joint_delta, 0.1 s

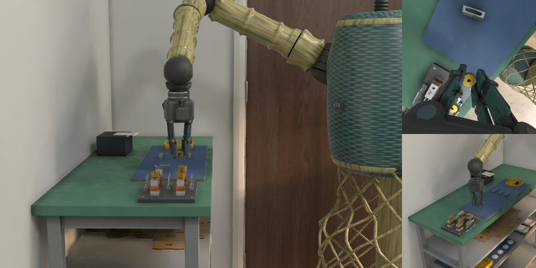R joints 123 30 47 110 -68 -59 -19, 688 -96 97, -1 0 -100, -99 12 1, 21. Torso joints 636. Camera 1219 1398 394, -37 -92 -16, -93 37 0

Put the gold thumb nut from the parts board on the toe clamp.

R473501543474490463248497
